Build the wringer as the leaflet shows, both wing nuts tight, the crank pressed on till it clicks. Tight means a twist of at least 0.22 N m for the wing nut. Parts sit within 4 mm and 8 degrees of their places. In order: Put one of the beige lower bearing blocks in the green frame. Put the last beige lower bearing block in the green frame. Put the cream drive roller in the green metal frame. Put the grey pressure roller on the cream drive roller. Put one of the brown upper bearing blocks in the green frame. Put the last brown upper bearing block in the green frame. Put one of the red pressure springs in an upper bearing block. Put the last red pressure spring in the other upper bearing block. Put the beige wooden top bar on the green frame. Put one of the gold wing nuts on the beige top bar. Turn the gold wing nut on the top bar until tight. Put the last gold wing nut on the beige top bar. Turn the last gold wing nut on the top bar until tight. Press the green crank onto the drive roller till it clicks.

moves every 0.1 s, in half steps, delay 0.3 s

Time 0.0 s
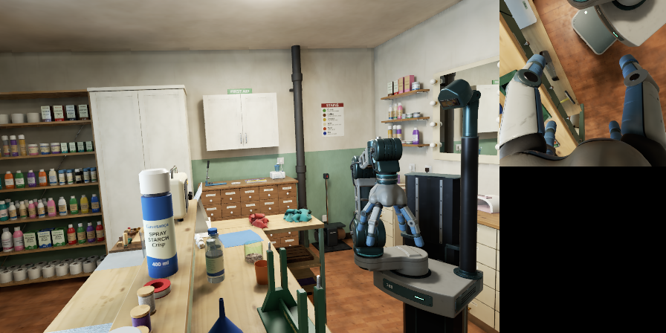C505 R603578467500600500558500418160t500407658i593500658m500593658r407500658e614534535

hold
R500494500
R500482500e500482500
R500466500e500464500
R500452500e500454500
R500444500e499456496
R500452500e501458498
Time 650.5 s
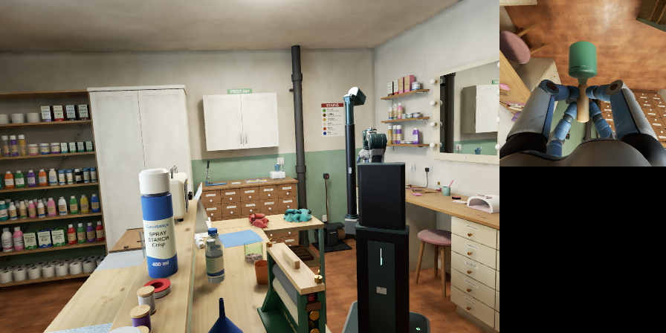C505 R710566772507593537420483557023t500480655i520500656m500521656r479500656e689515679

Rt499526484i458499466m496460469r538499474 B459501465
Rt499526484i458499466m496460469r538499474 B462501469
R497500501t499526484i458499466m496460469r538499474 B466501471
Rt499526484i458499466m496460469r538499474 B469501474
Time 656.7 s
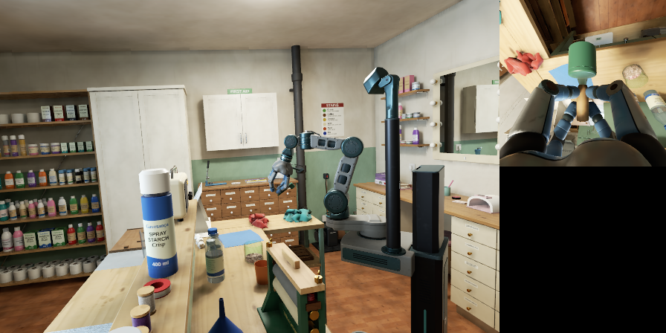C505 R529566614465593512433483428023t500480655i520500656m500521656r479500656e618515583

Rt499526484i459499467m495460469r539499473 B493499545
Rt499526484i459499467m495460469r539499473 B493499541
Rt499526484i459499467m495460469r539499473 B494499536
R501498503t499526484i459499467m495460469r539499473 B495499530
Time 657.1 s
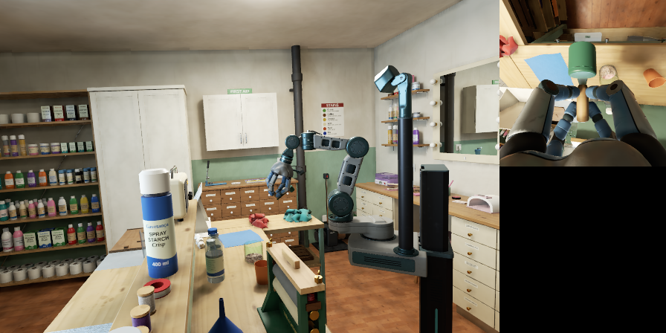C505 R526566592463593506445483418023t500480655i520500656m500521656r479500656e620515575

Rt499526484i459499467m495460469r539499473 B496499525
Rt499526484i459499467m495460469r539499473 B497499520
Rt499526484i459499467m495460469r539499473 B498499515
R499500502t499526484i459499467m495460469r539499473 B499499509
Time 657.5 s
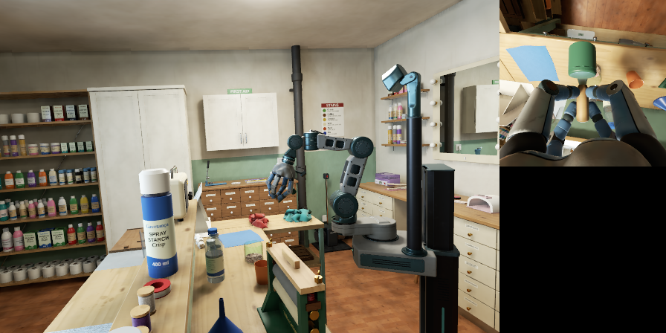C505 R527566577463593502454483413023t500480655i520500656m500521656r479500656e622515570

Rt499526484i459499467m495460469r539499473 B499499504
Rt499526484i459499467m495460469r539499472
Rt499526484i459499467m495460469r539499472
Rt499526484i459499467m495460469r539499472
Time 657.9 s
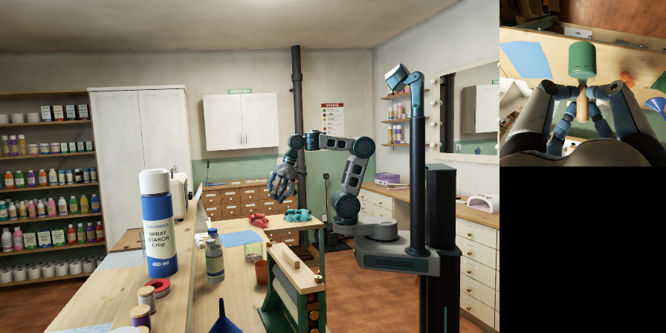C505 R527566572463593500458483411023t500480655i520500656m500521656r479500656e623515568

Rt499526484i459499467m495460469r539499472
Rt499526484i459499467m495460469r539499472
Rt499526484i459499467m495460469r539499472
Rt499526484i459499467m495460469r539499472
Rt499526484i459499467m495460469r539499472
Rt499526484i459499467m495460469r539499472
Rt499526484i459499467m495460469r539499472
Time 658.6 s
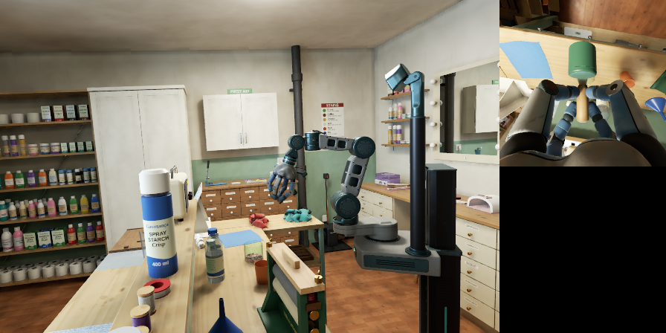C505 R527566572463593500458483411023t500480655i520500656m500521656r479500656e623515568

R499502496498502499500t499526484i459499467m495460469r539499472 B500500500
R498506487494506498500t499526484i459499467m495460469r539499472
R494516473487514494500t499526484i459499467m495460469r539499472
R490528454480526489500t499526484i459499467m495460469r539499472
R484538435473536485500t499526484i459499467m495460469r539499472
R481546418468542481500t499526484i459499467m495460469r539499472
R479552411465548478500t499526484i459499467m495460469r539499472
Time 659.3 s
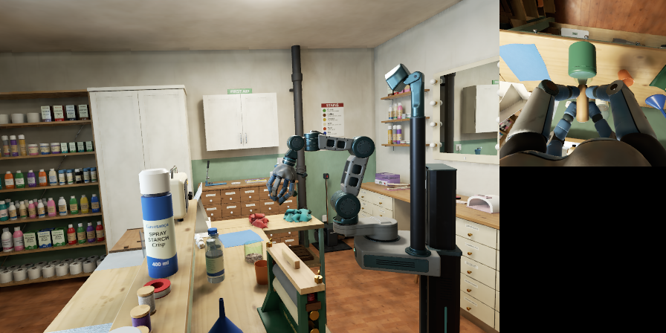C505 R527568569464593498453480414023t500480655i520500656m500521656r479500656e621515568

R480556409467550474500t499526484i459499467m495460469r539499472
R480554409467550472500t499526484i459499467m495460469r539499472
R480554407468550470500t499526484i459499467m495460469r539499472
R478554408470550469500t499526484i459499467m495460469r539499472
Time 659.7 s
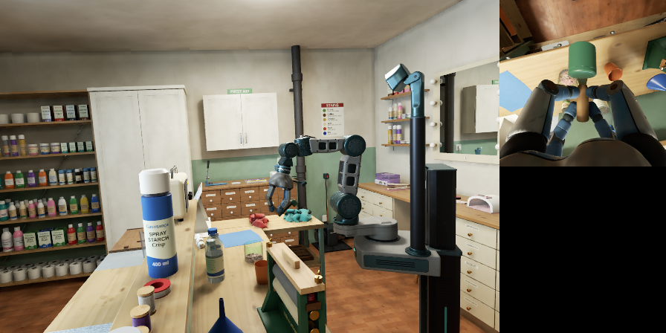C505 R523578553475596487427472438023t500480655i520500656m500521656r479500656e611513568

R478556408473550468500t499526484i459499467m495460469r539499472
R478556408473550466500t499526484i459499467m495460469r539499472
R478556408474550464500t499526484i459499467m495460469r540499472
R478556408477548463500t499526484i460499467m495460469r540499472
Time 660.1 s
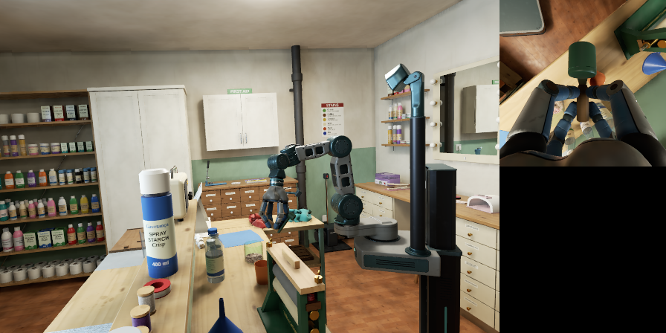C505 R519589533488596473405481475023t500480655i520500656m500521656r479500656e594513565

R479558411479548461500t499526484i460499467m494460469r540499472
R480560415483544463500t499526484i460499467m494460469r540499472
R482566427484538465500t499526484i460499468m494460469r540499472
R484570440487530470500t499526484i460499468m494460469r540499472
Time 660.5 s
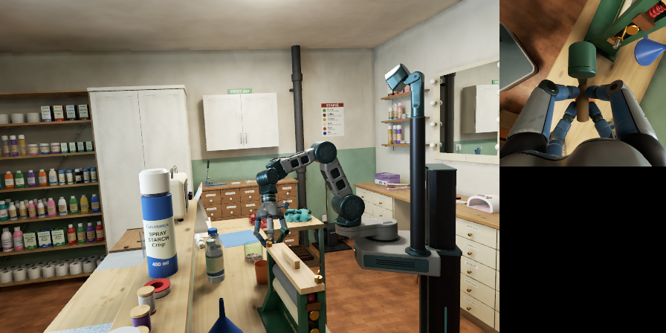C505 R515601513501591460401506512023t500480655i520500656m500521656r479500656e576519559

R489566458491522478500t499526484i460499467m494460469r540499471
R494552475496514488500t499526484i460499467m494460469r540499471
R497534489497506497500t499526484i460499467m494460469r540499471
R499518497498502499500t499526484i460499468m494460469r540499472
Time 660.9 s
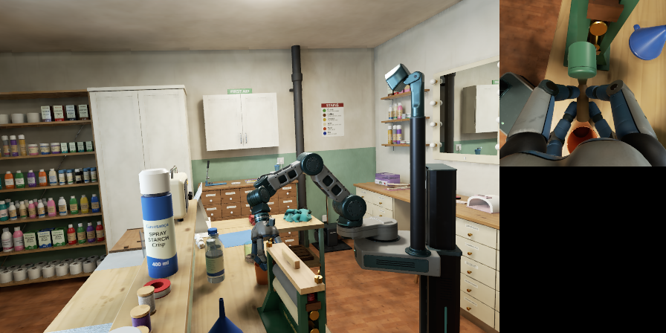C505 R512615496511585449413533536023t500480655i520500656m500521656r479500656e560530553

Rt499526484i460499468m494460469r540499472
Rt499526484i460499467m494460469r540499471
Rt499526484i460499467m494460469r540499471
Rt499526484i460499467m494460469r540499471
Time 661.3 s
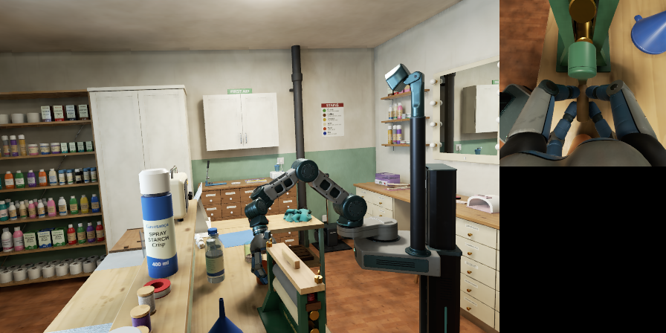C505 R511623493513583446418539541023t500480655i520500656m500521656r479500656e556535551

R500500500t499526484i460499468m494460469r540499471
R500504500t499526484i460499468m494460469r540499471
R500508500502500501500t499526484i460499468m494460469r540499471
R498512499504500501500t499526484i460499468m494460469r540499471
R501516498504500501500t499526484i460499468m494460469r540499471
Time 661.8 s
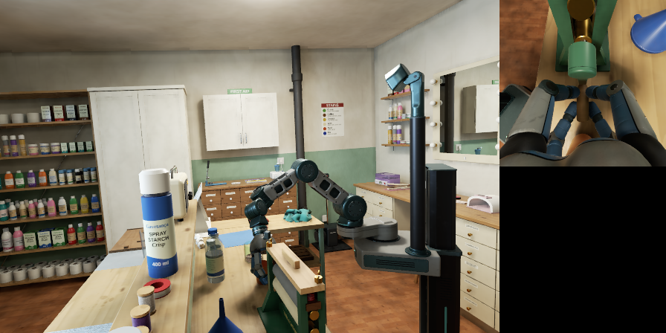C505 R511624493513583446418539541023t500480655i520500656m500521656r479500656e556535551

R501518498504500501500t499526484i460499468m494460469r540499471
R501518498504500501500t499526484i460499468m494460469r540499471
R499514497t499526484i460499468m494460469r540499471
R501512496502500501500t499526484i460499468m494460469r540499471
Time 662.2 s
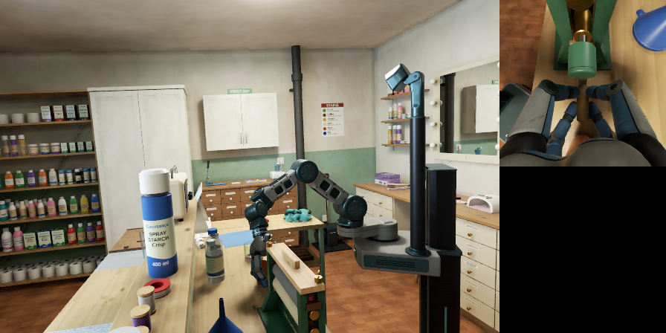C505 R510626493513585448417538542023t500480655i520500656m500521656r479500656e555536550

R502508494t499526484i460499468m494460469r540499471
R503504491t499526484i460499468m494460469r540499471
R502502488498502499500t499526484i460499468m494460469r540499471
R503500486t499526484i460499468m494460469r540499471
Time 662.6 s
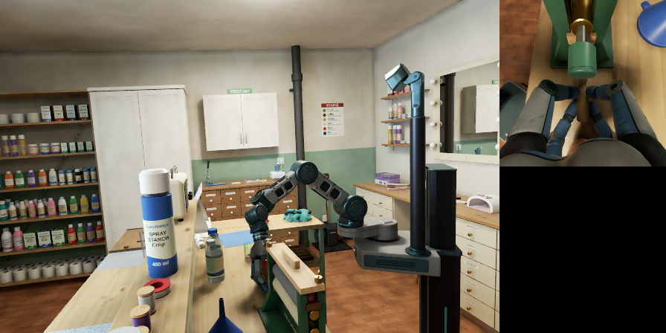C505 R510630492512586450417537542023t500480655i520500656m500521656r479500656e555537549

R505500485496500499500t499526484i460499468m494460469r540499471
R506500483t499526484i460499468m494460469r540499471
R504502482496500499500t499526484i460499468m494460469r540499471
R504500482t499526484i460499468m494460469r540499471
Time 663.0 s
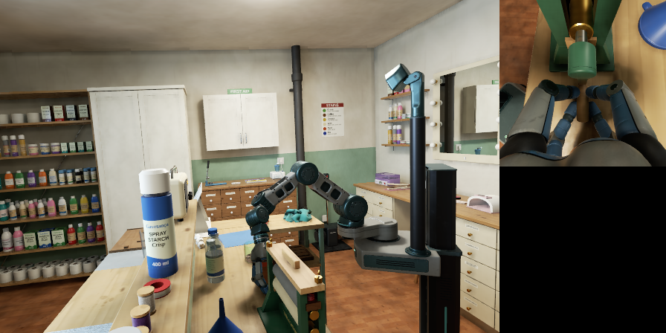C505 R511631490512585449418537543023t500480655i520500656m500521656r479500656e555538547

R505498485t499526484i460499468m494460469r540499471
R504498489t499526484i460499468m494460469r540499471
R503498491t498526484i460499468m494460469r540499471
R503500492t498526484i460499468m494460469r540499471
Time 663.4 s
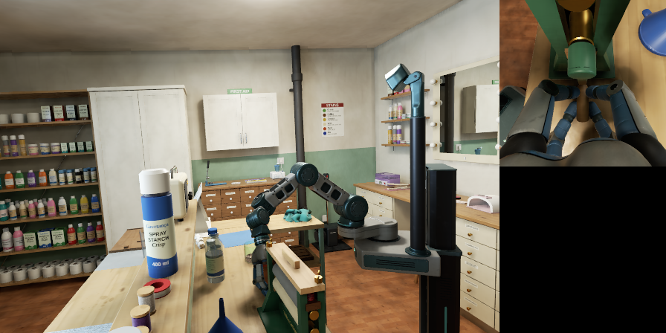C505 R512631486513584447418539542023t500480655i520500656m500521656r479500656e554539546

R503500492t498526484i460499468m494460469r540499471
Rt498526485i460499468m494460469r540499471
Rt498526484i460499468m494460469r540499471
Rt498526485i460499468m494460469r540499471
R502500494t498526485i460499469m494460469r540499471
R501500496t498526485i460499469m494460469r540499471
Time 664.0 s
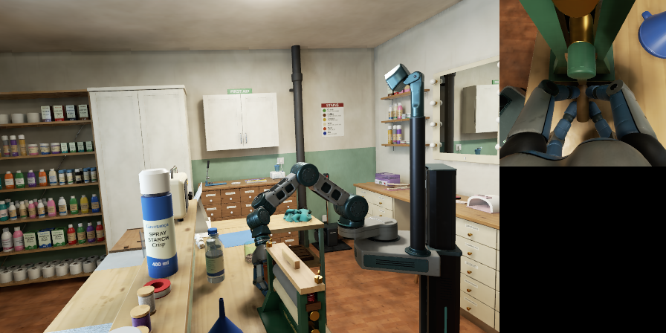C505 R512631485513584447418539542023t500480655i520500656m500521656r479500656e555539545

R500500500t498526484i460499468m494460469r541499470
R501500504t498526484i460499468m494460469r541499470
R499500508t498526484i460499468m494460469r540499471
R499500510t498526484i460499468m494460469r539499472
Rt498526484i460499468m494460469r539499472
R497500509t498526484i460499468m494460469r540499472
Rt498526484i460499468m494460469r540499471
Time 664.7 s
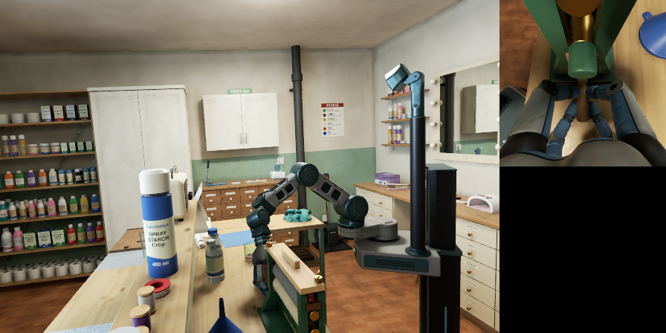C505 R512631485513584447418539541023t500480655i520500656m500521656r479500656e554539545

Rt498526484i460499468m494460469r540499471
Rt498526484i460499468m494460469r539499472
Rt498526484i460499468m494460469r539499472
R499500504t499515492i476499485m497475486r524499487
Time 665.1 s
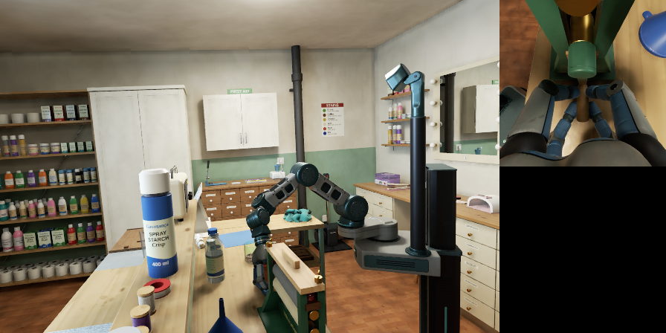C505 R512631486513584447418539541023t500480655i520500656m500521656r479500656e554539546

R501500498t500501499i498500499m500498499r502500499
R501500496t500498500i502500500m500502500r498500500
Rt500497500i503500500m500503500r497500500
hold
Rt500499500
hold
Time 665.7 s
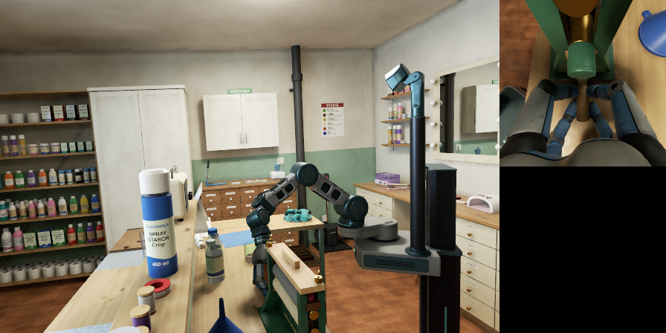C505 R512631486513584447418539542027t500478656i522500656m500523656r477500656e554539546

R501500498
R500500500
hold
hold
R499498502t500487501i513500501m500511501r489500501
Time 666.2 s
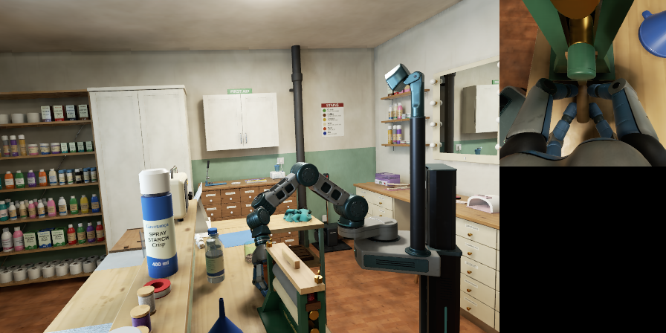C505 R512631485513584447418539542031t500476656i524500656m500525656r475500656e554539546

R499494504t500470501i526500501m500524501r476500501
R499488508t500471501i528500501m500526501r473500501
R499478510t500483500i519500500m500519500
R498462512t500495500m500512500r488500500
R497446509m500505500r495500500
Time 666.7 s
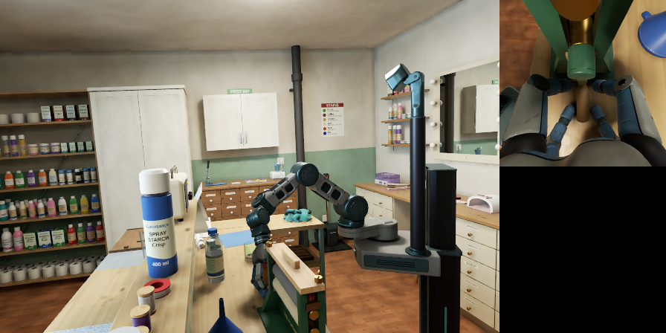C505 R512630486513584447418539542065t500456657i541500658m500539657r461500657e555538546

R499428510r498500500
R503416509i501500500
R509410516
R519412525499500502500
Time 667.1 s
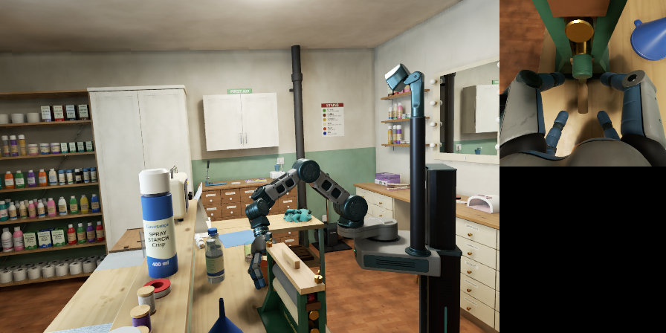C505 R512621488513584447418539542090t500446657i554500657m500554657r446500658e557535548

R531416540497502509500
R542422552496504518500
R546428558497504514500e594444529
R546434558e570466525
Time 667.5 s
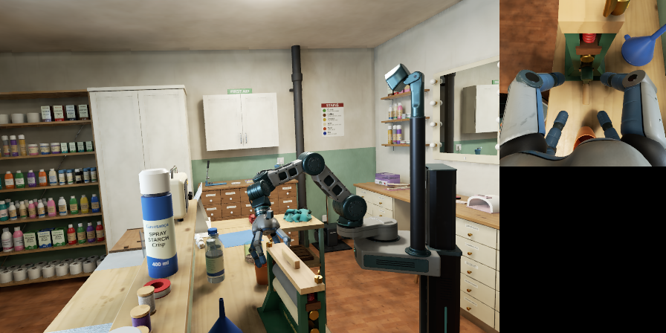C505 R514603492511584447417537542090t500446657i554500657m500554657r446500658e563528552

R539444549502498494500e529488527
R532452542503494486500e490502528
R521466532503494484500
R513482519503494486500
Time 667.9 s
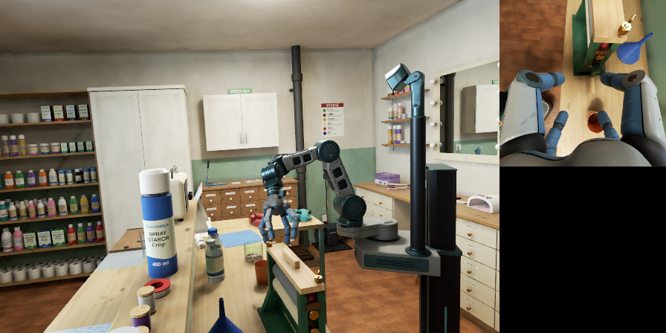C505 R523587504502584445416531544090t500446657i554500657m500554657r446500658e581517558

R508494509501496490500
hold
hold
hold
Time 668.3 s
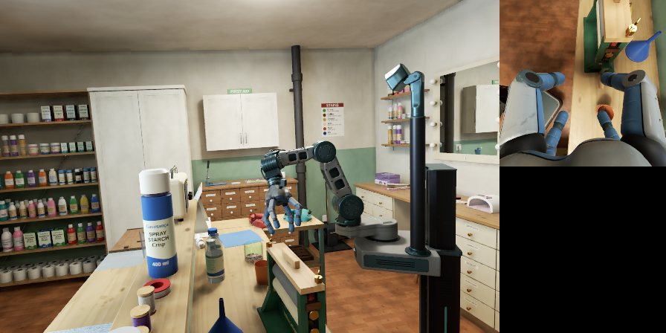C505 R528581510512584447417537542090t500446657i554500657m500554657r446500658e579517563

hold
hold
hold
R501500498
hold
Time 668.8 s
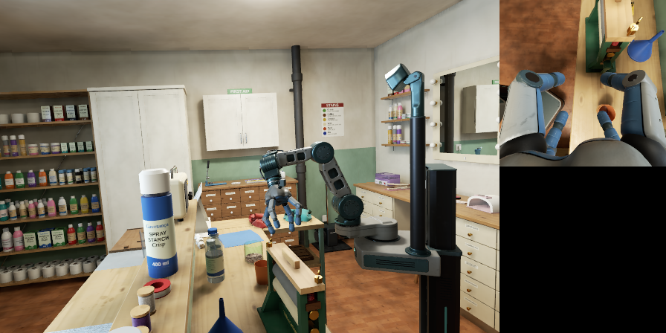C505 R528581510513584447418539541090t500446657i554500657m500554657r446500658e577518563

hold
hold
hold
hold
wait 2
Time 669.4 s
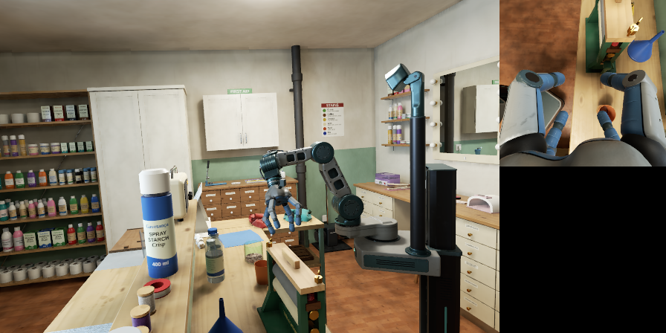C505 R528581510513584447418539541090t500446657i554500657m500554657r446500658e577518563

hold
hold
hold
hold
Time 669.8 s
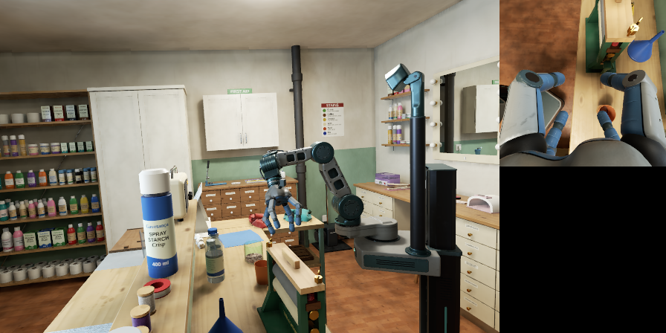C505 R528581510513584447418539541090t500446657i554500657m500554657r446500658e577518563

hold
hold
hold
hold
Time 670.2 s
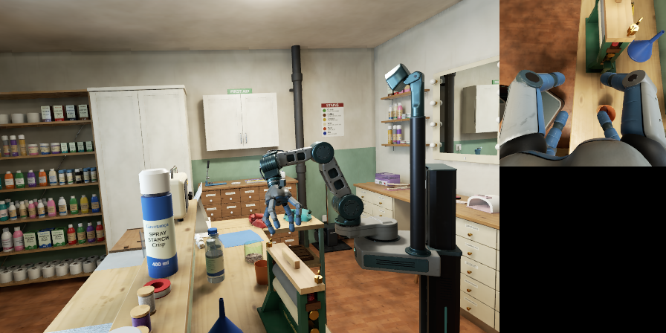C505 R528581510513584447418539541090t500446657i554500657m500554657r446500658e577518563

done
